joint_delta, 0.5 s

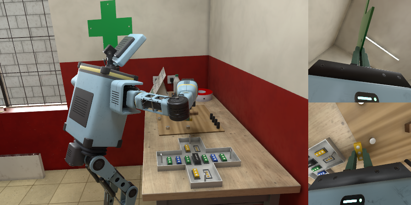R joints 102 89 -72 127 -85 96 -90, 345 -421 107, 0 0 -100, 79 61 0, 19. L joints 53 -11 25 137 -58 24 132, 345 343 477, 7 3 100, -87 -49 8, 4. Torso joints 441. Base. Camera -624 -1240 635, 62 72 -32, 75 -66 -5

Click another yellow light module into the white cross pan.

R528715451491509473521481 L502505499500498497503496 B500500500
